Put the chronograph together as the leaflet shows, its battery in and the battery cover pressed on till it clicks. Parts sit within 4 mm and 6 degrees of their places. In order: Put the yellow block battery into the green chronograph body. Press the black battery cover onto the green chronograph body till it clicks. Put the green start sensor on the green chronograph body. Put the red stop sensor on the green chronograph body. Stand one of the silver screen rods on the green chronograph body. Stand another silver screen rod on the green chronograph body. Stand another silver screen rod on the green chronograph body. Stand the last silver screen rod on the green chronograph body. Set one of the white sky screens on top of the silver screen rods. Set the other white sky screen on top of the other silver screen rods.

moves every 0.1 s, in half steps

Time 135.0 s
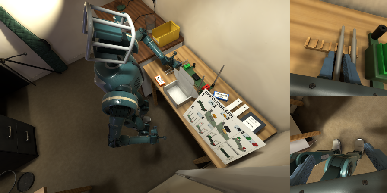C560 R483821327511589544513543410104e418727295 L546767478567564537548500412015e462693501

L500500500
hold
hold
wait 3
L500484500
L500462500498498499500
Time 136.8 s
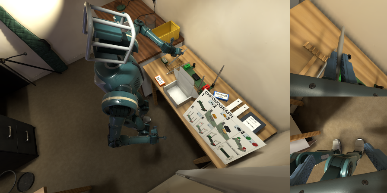C560 R483821327511589544513543410104e418727295 L546731477565567536573460444010e457679508

L501440498472474489500
L499440496474472490500
L499440496474472490500
L499440496472474489500
L501440498473474487500
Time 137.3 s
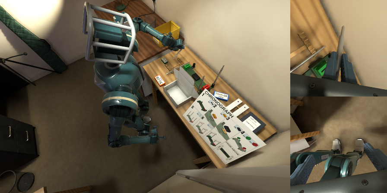C560 R483821327511589544513543410104e418727295 L546715476563570534578442475010e457674509

L501442496475474488500
L501440496475474488500
L501440496472474489500
L499440496472474489500
L499440496472474489500
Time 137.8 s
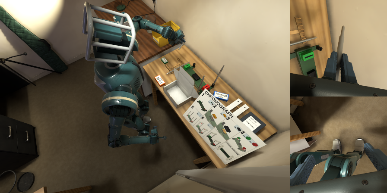C560 R483821327511589544513543410104e418727295 L546701475563571532574432506010e458672509

L501440496473474487500
L501440496473474487500e513490498
L501440496474474490500
L501440496474474490500
L500442494472474489500
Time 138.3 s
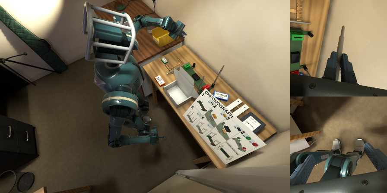C560 R483821327511589544513543410104e418727295 L546683474563572529559431543010e462670508

L501448490473474487500
L503468472474474490500
L506492456474472490500
L506520460473470491500
L504542476473470491500
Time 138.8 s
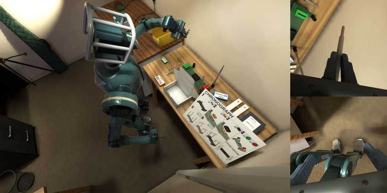C560 R483821327511589544513543410104e418727295 L547680466562573528538441571010e472674504

L499556489473472491500
L500560494475472492500
L499562496475472492500
L500562494473472491500
L499560496473470491500
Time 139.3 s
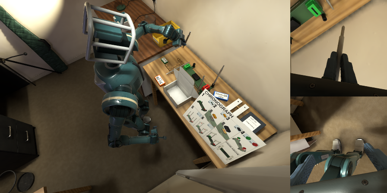C560 R483821327511589544513543410104e418727295 L547696465561575527513458590010e469681504

L502560494473470491500
L502560494475472492500
L500560494475472492500
L500560494473470491500
L500560494473470491500
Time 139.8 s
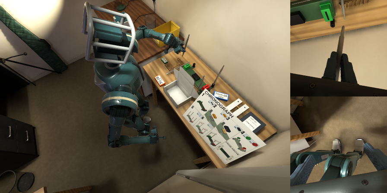C560 R483821327511589544513543410104e418727295 L547712463560576525485480597010e465689502

L501560496473472491500e483522495
L501558496475472492500e483522495
L499552496479476493500
L499540496483482495500
L499522497490490497500
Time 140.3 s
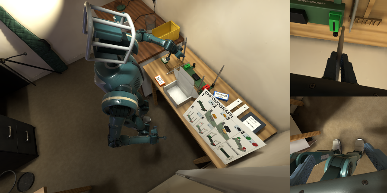C560 R483821327511589544513543410104e418727295 L547725462560577523464500593010e461695500

L500506500
hold
L500498500500500500500
L504500501
L523506507
L546514515
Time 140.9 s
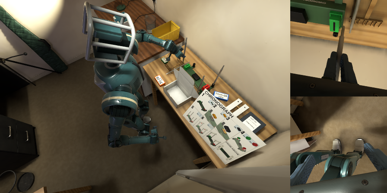C560 R483821327511589544513543410104e418727295 L549726463559577523463500593010e461696500

L567514519
L579512521502500501500
L584506519
L581502515
L565506513
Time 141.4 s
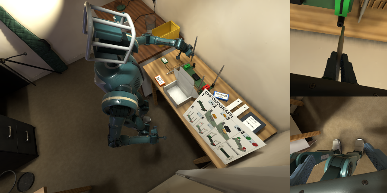C560 R483821327511589544513543410104e418727295 L569729468559577524463499593010e473700492

L548516509
L528526505
L510530501
L500528500
L498522499
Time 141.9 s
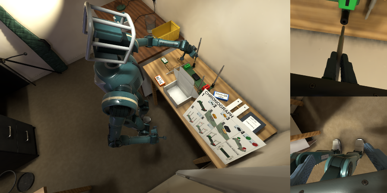C560 R483821327511589544513543410104e418727295 L575735469559577524463499593010e476702489

hold
hold
L500500500
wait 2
L500502500
L501504498
L501506498
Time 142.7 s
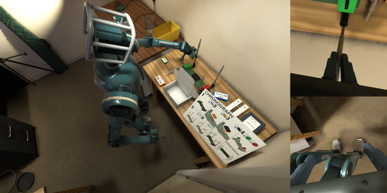C560 R483821327511589544513543410104e418727295 L575737469559577524463499593010e476703488

L498508499
L498508499
L500508500
L500510500
L500510500
